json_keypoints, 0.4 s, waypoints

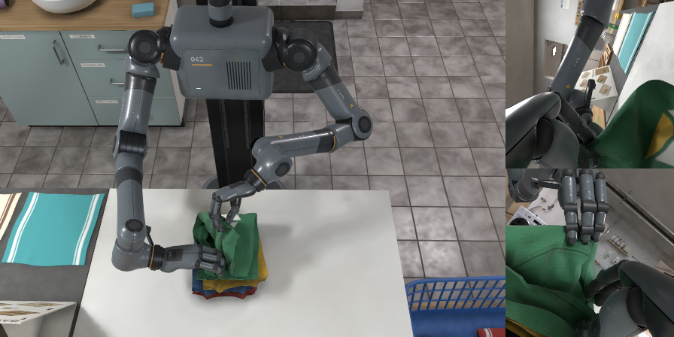R 619 -10 91, -3 54 -84, -4 84 54, 34, tips 18 34 124, 27 84 125, 6 85 125, -16 85 121. L 534 22 165, 67 -19 -72, -9 94 -33, 0, tips 15 -37 124, 24 -51 125, 6 -52 126, -13 -48 121. Base. Camera 1189 177 1284, -60 -6 -80, -6 100 -3
{"right": {"points": [622.0, -75.0, 192.1, 619.8, -33.0, 76.5, 617.6, 12.2, 105.5], "thumb": [18.2, 34.4, 124.2], "index": [27.0, 84.2, 125.1], "middle": [5.6, 85.2, 124.9], "ring": [-16.0, 84.6, 121.1]}, "left": {"points": [453.5, 45.1, 251.6, 532.8, 31.6, 161.9, 534.6, 12.9, 168.6], "thumb": [14.9, -37.1, 124.1], "index": [23.8, -51.3, 125.2], "middle": [5.6, -52.3, 125.7], "ring": [-12.6, -47.8, 121.0]}, "base": [0.0, 0.0, 0.000]}

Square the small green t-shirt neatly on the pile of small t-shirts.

{"right": {"points": [632.9, -77.3, 186.5, 630.1, -25.7, 74.9, 628.0, 17.0, 107.6], "thumb": [18.1, 34.1, 124.2], "index": [27.0, 84.8, 125.4], "middle": [5.6, 85.4, 124.9], "ring": [-16.0, 84.8, 121.1]}, "left": {"points": [453.7, 45.1, 251.5, 532.9, 31.7, 161.9, 534.7, 12.9, 168.5], "thumb": [22.7, -77.5, 103.1], "index": [21.8, -26.1, 112.1], "middle": [5.6, -38.3, 117.9], "ring": [-13.1, -48.2, 120.9]}}
